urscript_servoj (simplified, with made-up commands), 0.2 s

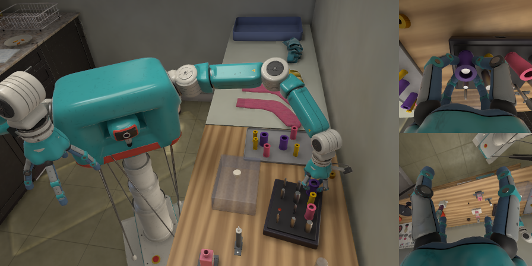R joints 119 42 -70 65 115 -115 -34, 468 -136 485, 0 0 -100, 0 100 0, 126, tips 0 -73 123, 72 0 123, 0 72 123, -72 0 123. L joints 74 83 -97 70 -70 66 3, 454 594 93, -1 0 -100, 99 11 -1, 35, tips 0 25 122, 24 0 122, 0 -24 122, -24 0 123. Torso joints 452. Base. Camera 989 54 969, -73 19 -66, 31 95 -8
right: servoj([2.0694, 0.7363, -1.2139, 1.1305, 1.9996, -2.0054, -0.6020])
right: rq_move(0)
right: set_thumb([0.000, -0.073, 0.123])
right: set_index([0.072, 0.000, 0.123])
right: set_middle([0.000, 0.072, 0.123])
right: set_ring([-0.072, 0.000, 0.123])
left: servoj([1.2846, 1.4510, -1.6918, 1.2242, -1.2253, 1.1589, 0.0537])
left: rq_move(183)
left: set_thumb([0.000, 0.025, 0.122])
left: set_index([0.024, 0.000, 0.122])
left: set_middle([0.000, -0.024, 0.122])
left: set_ring([-0.024, 0.000, 0.123])
set_torso([0.452])
set_base([0.000, 0.000, 0.0000])

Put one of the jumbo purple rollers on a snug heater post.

right: servoj([2.0692, 0.7373, -1.2136, 1.1323, 2.0000, -2.0049, -0.6012])
left: servoj([1.2913, 1.4558, -1.6904, 1.2276, -1.2268, 1.1680, 0.0556])
left: rq_move(153)
left: set_thumb([0.000, 0.033, 0.122])
left: set_index([0.033, 0.000, 0.122])
left: set_middle([0.000, -0.033, 0.122])
left: set_ring([-0.034, 0.000, 0.123])
set_base([0.000, 0.000, 0.0004])
